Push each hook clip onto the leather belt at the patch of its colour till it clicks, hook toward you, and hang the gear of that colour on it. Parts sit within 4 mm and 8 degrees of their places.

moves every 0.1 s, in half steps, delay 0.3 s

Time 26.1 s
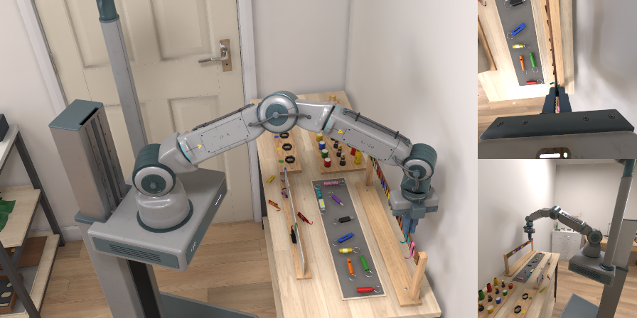C539 R588761478501600500600499504006e509680513

R500498500
R498482498
R496468498e495488505
R498476498
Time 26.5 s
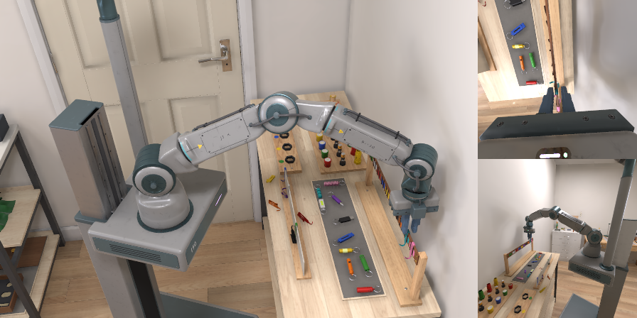C539 R589761478501600500600499504014e509681513

R498494500500500500486
R500504500
hold
hold
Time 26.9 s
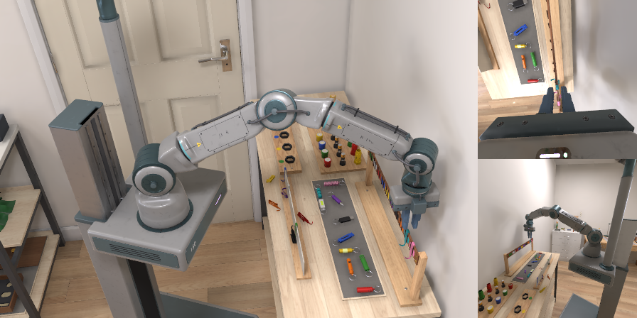C539 R588757478501600500600499504000e508679514

R500510500
R500518500
R500524500
R500522500
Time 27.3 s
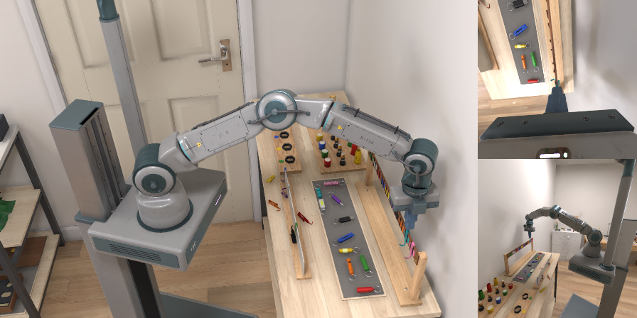C539 R588758478501600500600499504000e509679514

R500522500
R500528500
R500536500
R500542500
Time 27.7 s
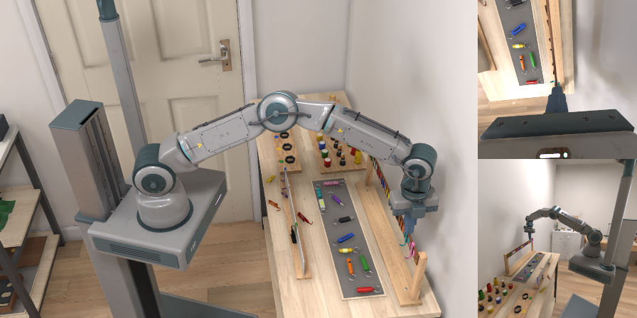C539 R588761478502600500600498504000e509680514

R500544500
hold
hold
R500512500
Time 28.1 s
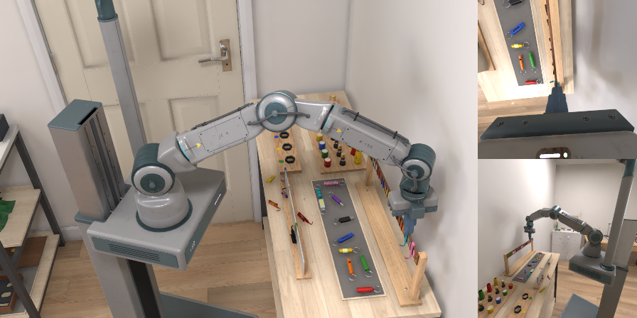C539 R588761478503600499600497504000e509681514

R494484503
R472462517
R447448538500500500510
R433472568500500500507
R432506590
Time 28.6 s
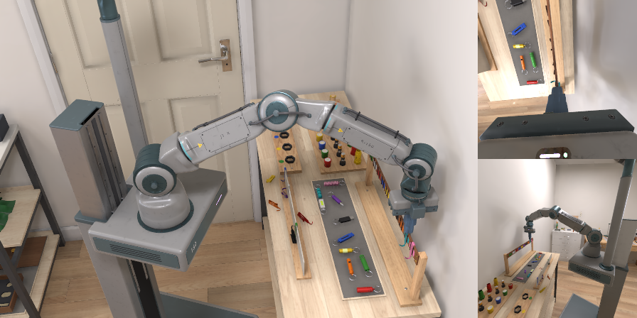C539 R586758479501600500600499503000e507677515

R430526602
R428526604500500502505e451456570
R428524604
R430524602
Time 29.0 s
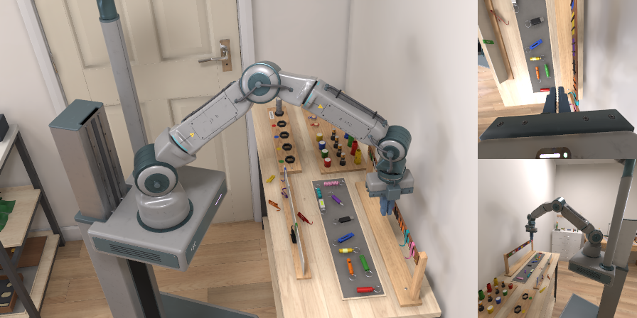C539 R574756493501600500600499504004e499665524

R430526602
R428526602502500502504
R428526604
R430526604
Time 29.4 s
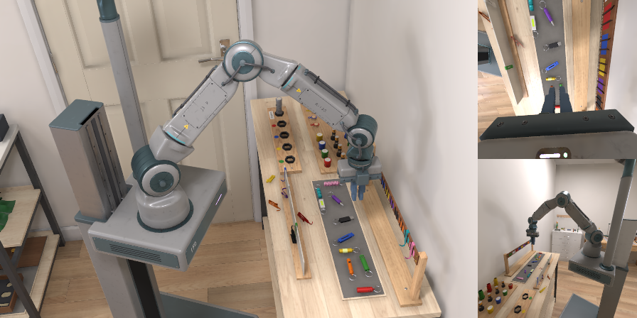C539 R558762517501600500600499503008e486655540

R430526602500502500500
R430526602500502500503
R430524602
R430524602500500502500
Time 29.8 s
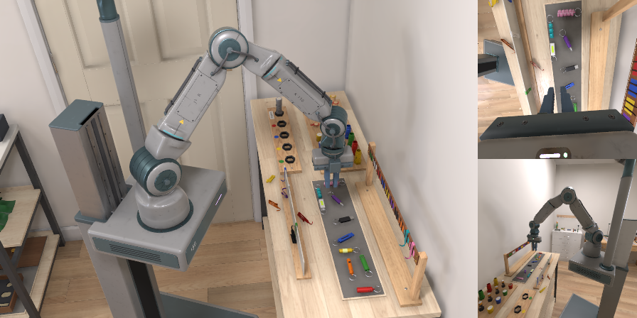C539 R544767539501600500600499503012e477650549

R428526602e457502553
R428526602
R428526602
R431524600
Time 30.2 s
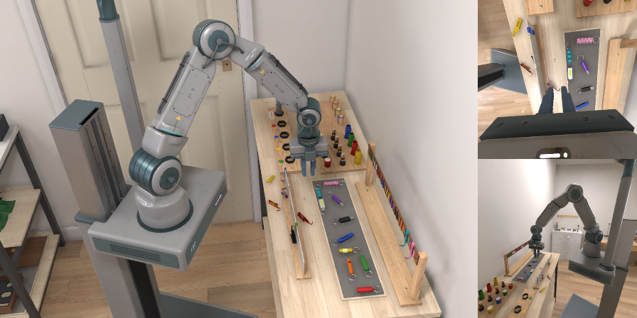C539 R529772560500600500600500502015e468650559

R436522593502502502500
R445518580
R468512548
R488506519
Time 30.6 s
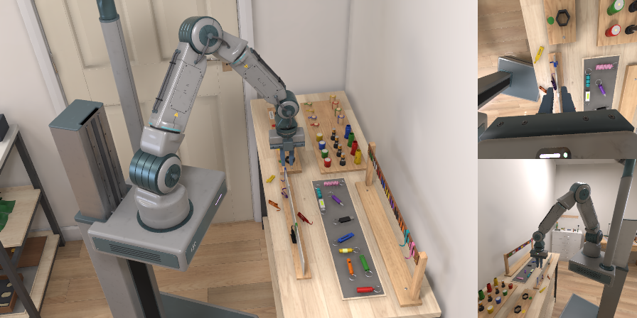C539 R515777581500600500600500502015e459651569

hold
hold
hold
hold
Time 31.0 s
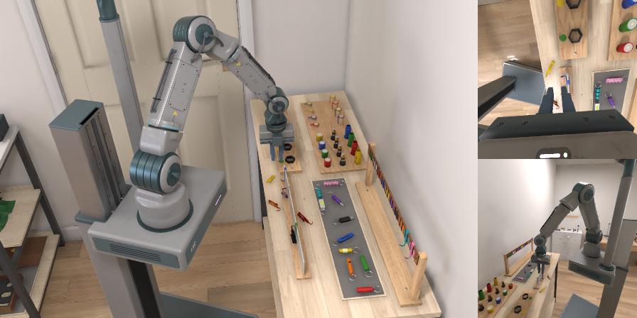C539 R511779587499600500600501502015e456652572

R516520498500498500500
R533540498
R538552499500498500500
R530546502
R514538500
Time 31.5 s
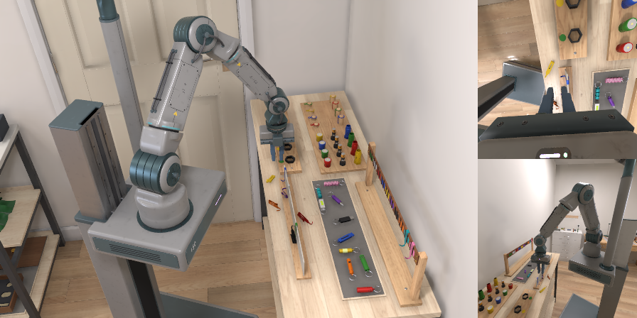C539 R513782587499600500600501502015e460655573

R504532501
R502520500
R500506500
hold
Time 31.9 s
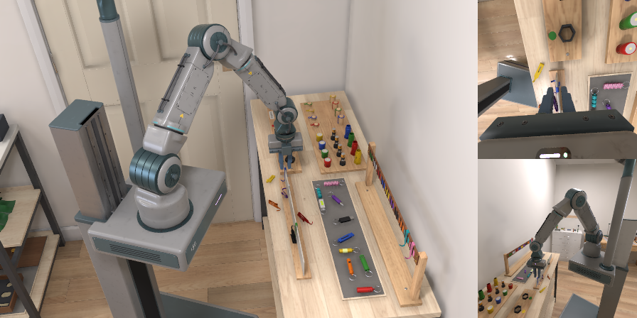C539 R518790587499600500600501503015e466661575

R498498500500500500492
R500500500
hold
R500500498500500500497
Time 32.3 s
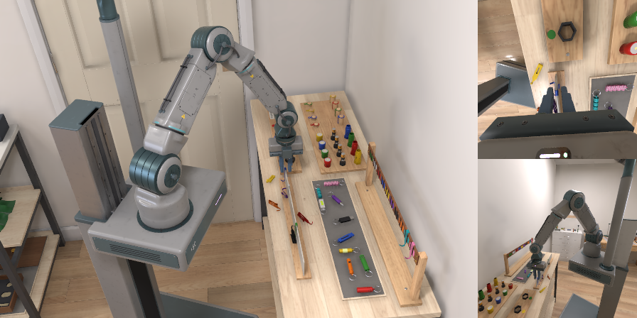C539 R518792587499600500600501503014e467662576

hold
R500500500
R500500500500500500507
hold
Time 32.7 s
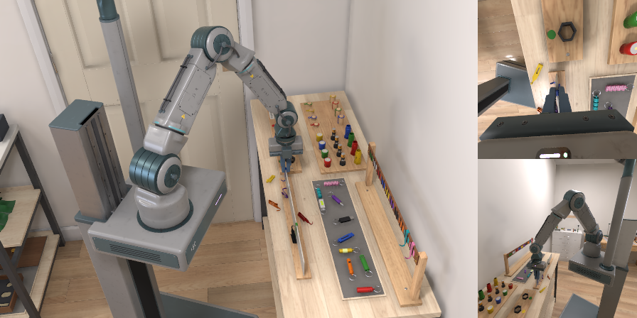C539 R518793587499600500600501503006e467662576

hold
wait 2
R500472500
R500440500
R498410500
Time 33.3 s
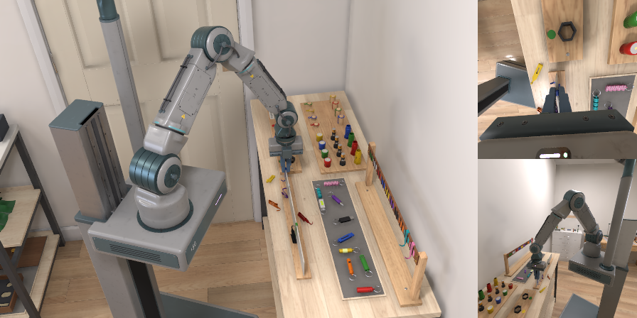C539 R518793587499600500600501503006e467662576

R503398494
R523402477
R546418454
R567442432
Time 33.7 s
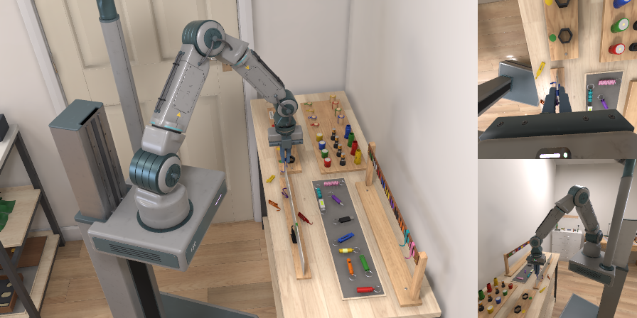C539 R518776587499600501600501503006e460653571

R579462421e534498472
R583470418
R583472418
R583470416498498498500
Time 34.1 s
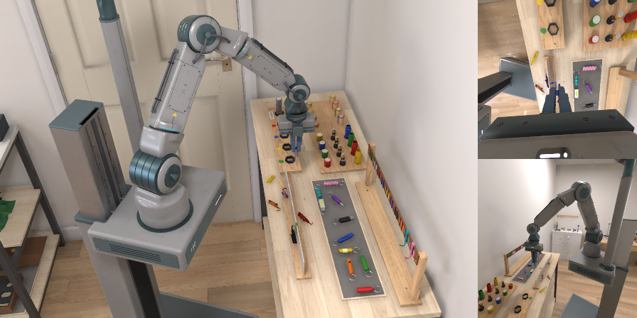C539 R530763574499600500600501503006e462649563

R583470416
R583470418500500498500
R583472418
R585472416
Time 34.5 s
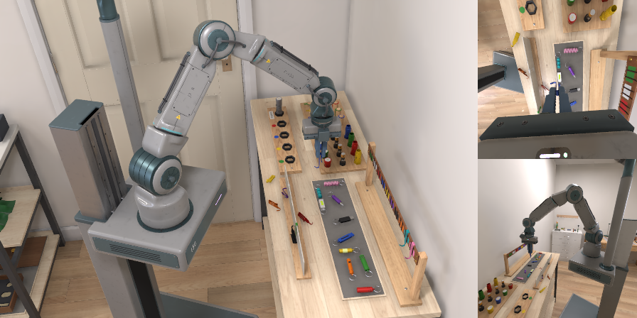C539 R545758559500600500600500504006e470650559

R581472418
R572474429
R558478443
R535488466
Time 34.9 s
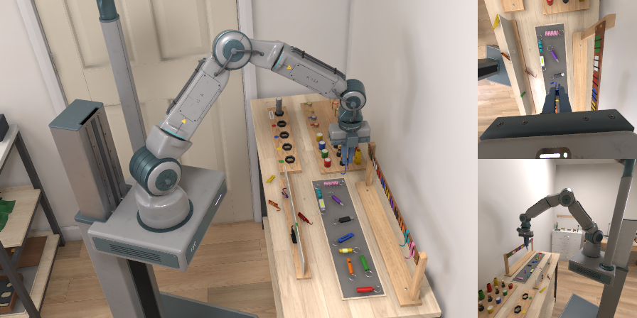C539 R563752542500600500600500503006e481655551

hold
hold
hold
R518502500
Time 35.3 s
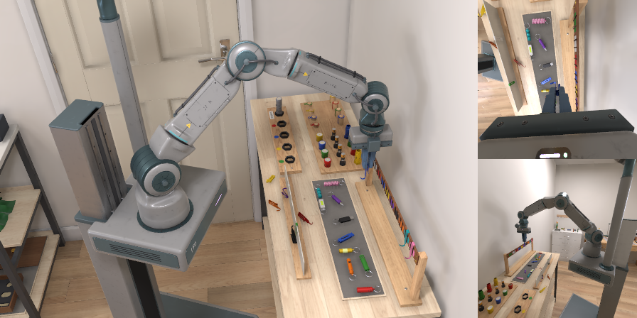C539 R573748532500600500600500503006e490660544

R540506501500500502500
R554510503499500504500
R556512505499500504500
R544512504
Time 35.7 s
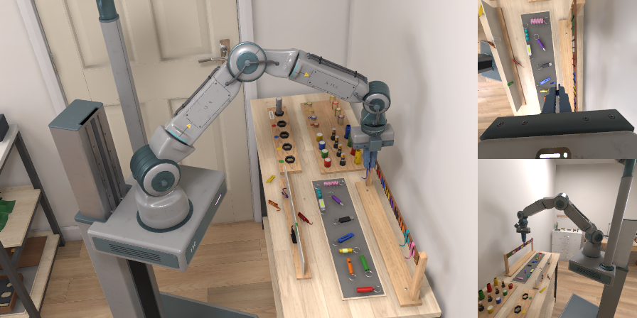C539 R576749532499600500600501504006e493663544

R532514502
R518518502
R508522501
R502526500
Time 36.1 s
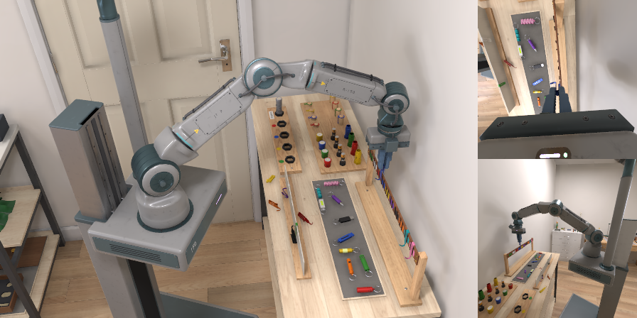C539 R586751533497600500600503504006e501673542

R500530500500500498500
R498532500501500496500
R498530500501500494500
R498518500
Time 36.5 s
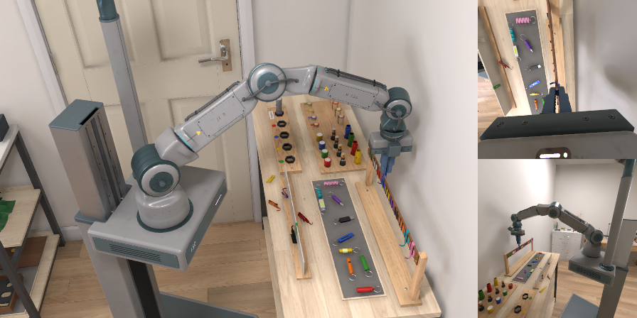C539 R587757533498600500600502504006e503676542

hold
hold
hold
R500498500500500500510
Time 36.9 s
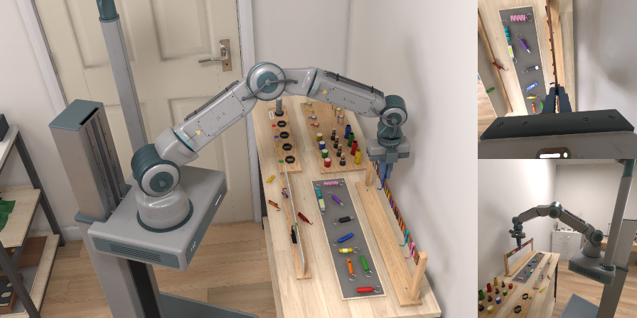C539 R586761533500600500600500504006e502675543

R500500500500500500508
R500500500
hold
R500496500
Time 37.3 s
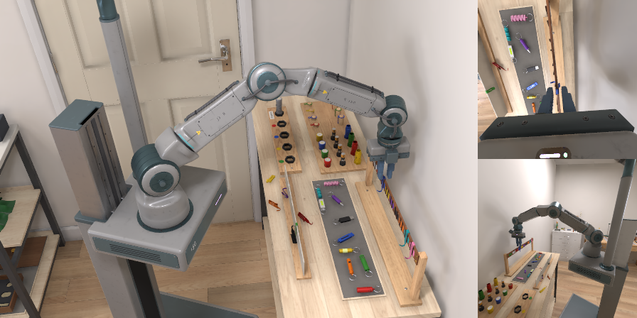C539 R586761533500600500600500504014e502675543

R500482500
R498470500e491490505
R498478498
R498494500
hold
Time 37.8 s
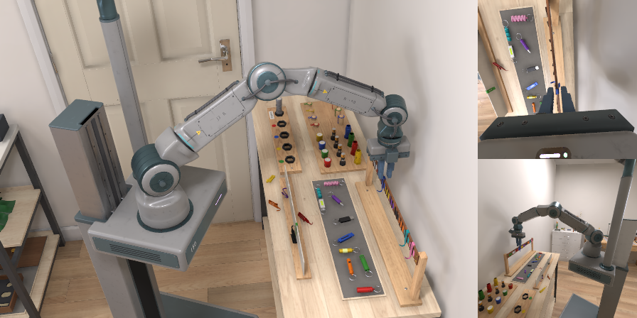C539 R586760533500600500600500504014e502675543

R500502500500500500486
hold
R500502500
hold
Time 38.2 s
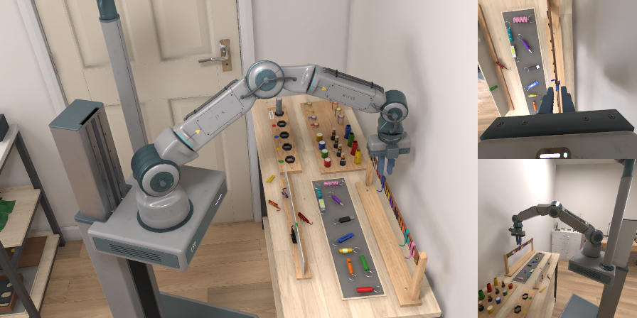C539 R586757533500600500600500504011e501674543

hold
hold
R500508500
R500516500
